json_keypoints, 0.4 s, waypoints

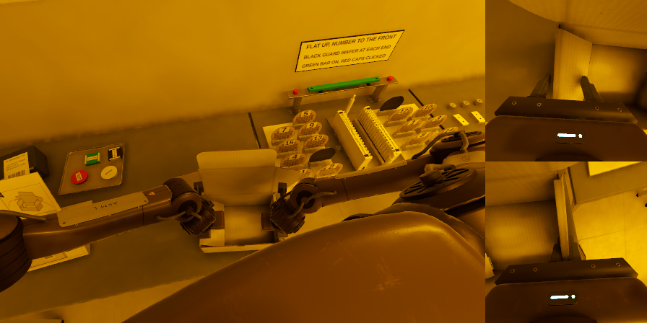R 291 -251 32, 21 -10 -97, -42 -91 0, 9. L 383 -59 59, 22 -10 -97, -42 -91 0, 60. Base. Camera 117 -37 788, 49 -26 -83, -47 -88 0
{"right": {"points": [265.6, -239.0, 148.4, 297.3, -238.1, 31.8, 285.1, -264.3, 31.8]}, "left": {"points": [357.0, -47.0, 175.6, 366.6, -95.4, 59.2, 399.9, -23.1, 59.2]}, "base": [0.0, 0.0, 0.000]}

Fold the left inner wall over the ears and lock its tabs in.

{"right": {"points": [265.6, -238.1, 148.8, 296.3, -241.6, 32.4, 287.8, -259.7, 32.4]}, "left": {"points": [360.3, -40.2, 140.8, 374.7, -78.1, 24.4, 398.2, -26.9, 24.3]}, "base": [0.0, 0.1, 0.000]}
